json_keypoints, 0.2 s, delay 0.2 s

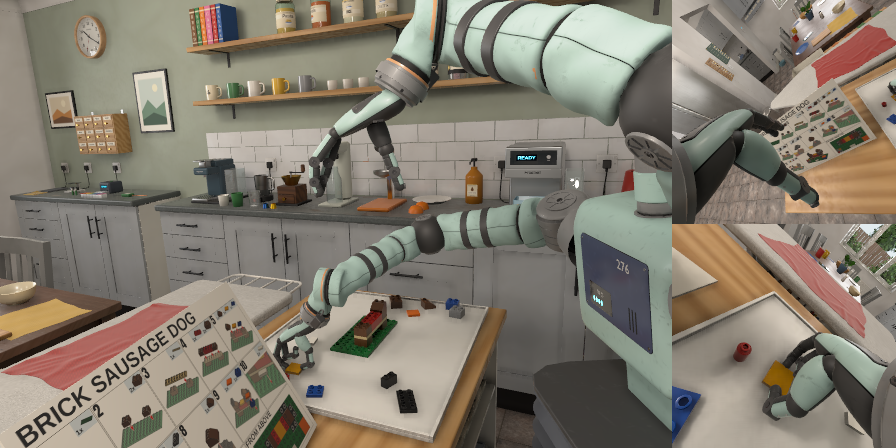R 638 -225 860, -3 18 -98, 93 -35 -9, 17, tips 14 17 91, 15 57 92, 5 37 56. L 486 108 1300, 0 0 -100, -100 0 0, 81, tips 13 10 103, 18 -89 104, 3 -90 105. Base. Camera 494 699 1385, 4 -97 -22, -100 -3 -6
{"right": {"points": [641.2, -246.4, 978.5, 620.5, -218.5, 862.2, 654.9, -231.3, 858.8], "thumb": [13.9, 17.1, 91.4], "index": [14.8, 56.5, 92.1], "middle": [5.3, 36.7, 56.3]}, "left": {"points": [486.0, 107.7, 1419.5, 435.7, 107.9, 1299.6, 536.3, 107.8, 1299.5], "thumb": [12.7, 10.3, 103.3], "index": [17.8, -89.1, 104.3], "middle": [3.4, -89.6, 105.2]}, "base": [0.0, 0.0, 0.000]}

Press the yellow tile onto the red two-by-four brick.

{"right": {"points": [605.4, -278.3, 1026.1, 592.6, -249.9, 909.7, 612.9, -257.8, 907.6], "thumb": [13.7, 19.4, 90.2], "index": [15.7, 51.6, 90.5], "middle": [5.4, 37.7, 54.5]}, "left": {"points": [486.1, 107.6, 1419.8, 435.6, 107.9, 1299.9, 536.2, 107.9, 1299.8]}, "base": [0.2, -0.1, 0.000]}
